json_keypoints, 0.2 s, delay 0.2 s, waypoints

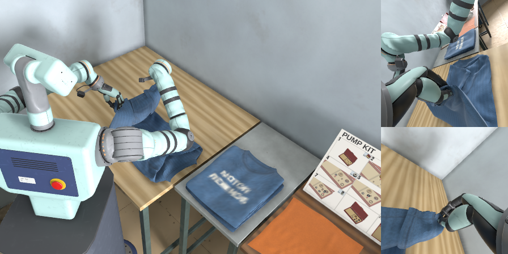R 582 -240 222, 14 2 -99, 97 18 14, 0, tips 13 37 102, 17 47 104, 3 46 103. L 400 -95 222, 1 -10 -99, -9 99 -10, 0, tips 14 -37 103, 16 -49 105, 4 -48 104. Base. Camera -654 -485 1174, 72 5 -69, 11 -99 5
{"right": {"points": [565.8, -243.2, 341.2, 572.7, -242.1, 221.0, 592.2, -238.6, 223.8], "thumb": [13.3, 37.3, 101.9], "index": [17.4, 47.4, 104.4], "middle": [3.3, 45.6, 103.1]}, "left": {"points": [397.9, -83.1, 341.8, 398.6, -85.5, 221.4, 400.4, -105.4, 223.5], "thumb": [14.3, -36.6, 102.9], "index": [16.1, -48.9, 105.3], "middle": [3.7, -47.8, 104.0]}, "base": [0.0, 0.0, 0.000]}

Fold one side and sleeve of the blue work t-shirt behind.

{"right": {"points": [567.0, -242.2, 341.0, 573.6, -241.2, 220.8, 593.1, -237.7, 223.6], "thumb": [14.6, 48.5, 96.6], "index": [16.6, 37.0, 100.2], "middle": [3.8, 44.1, 102.2]}, "left": {"points": [398.5, -83.6, 342.2, 398.6, -85.5, 221.8, 400.6, -105.3, 223.8], "thumb": [15.0, -51.3, 95.9], "index": [16.5, -35.5, 100.0], "middle": [3.9, -43.8, 102.2]}, "base": [-7.0, -8.0, 0.000]}
